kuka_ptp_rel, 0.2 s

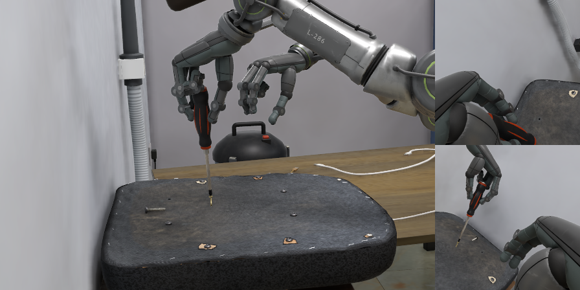R joints 48 12 81 48 -67 -18, 828 -82 374, 27 41 -87, 70 54 47, 44, tips 18 24 148, 28 86 149, 8 86 149, -12 48 79, -26 47 71. L joints 69 16 55 26 -80 -12, 911 174 425, 10 0 -100, -91 41 -9, 21, tips 16 -35 148, 28 -73 149, 7 -75 149, -12 -48 72, -25 -48 65. Torso joints 480. Camera 677 1450 672, 16 -96 -23, -99 -15 -4

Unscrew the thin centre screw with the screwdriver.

R: PTP_REL {A1 0.02, A2 0.00, A3 -0.05, A4 0.01, A5 0.01, A6 -0.02}
R: GRIP(44.3)
L: PTP_REL {A1 -1.49, A2 -2.91, A3 5.08, A4 -13.66, A5 -4.06, A6 17.06}
L: GRIP(5.7)
L: SET_thumb({thumb_x 1.3, thumb_y -5.0, thumb_z -2.1})
L: SET_index({index_x -0.7, index_y 2.3, index_z -1.0})
L: SET_middle({middle_x -0.7, middle_y 2.9, middle_z -2.0})
L: SET_ring({ring_x 0.0, ring_y -0.1, ring_z -1.1})
L: SET_little({little_x 0.1, little_y -0.3, little_z -0.9})
